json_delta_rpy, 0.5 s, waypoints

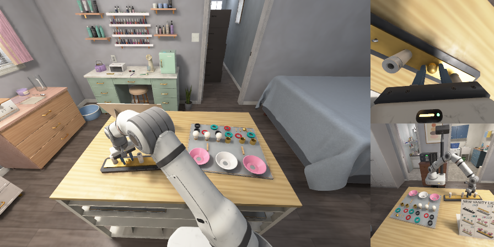R 469 491 865, 0 0 -100, -62 78 -1, 33. Base. Camera 9 153 1514, 78 2 -63, 3 -100 0

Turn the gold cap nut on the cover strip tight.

{"arm": {"position": {"x": 0.5, "y": -0.3, "z": -0.5}, "rotation": {"roll": 0.0, "pitch": 0.0, "yaw": -0.5}, "grip": 0.16}}
